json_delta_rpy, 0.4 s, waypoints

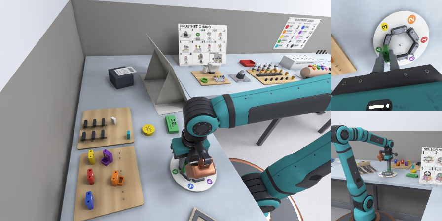R 388 -161 840, 0 0 -100, -98 19 0, 14. Camera 639 74 1353, -40 -65 -65, -89 44 10

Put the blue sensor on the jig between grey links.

{"arm": {"position": {"x": -0.1, "y": 0.1, "z": 8.3}, "rotation": {"roll": 0.1, "pitch": 0.0, "yaw": 0.0}, "grip": 0.27}}
